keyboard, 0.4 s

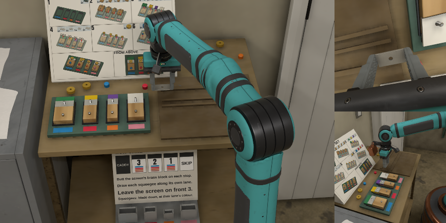R -22 1149 1330, 0 100 0, -100 0 -6, 48. Camera 1211, 0 69 73, 100 1 0

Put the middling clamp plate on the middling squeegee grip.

> a65 s31 x10
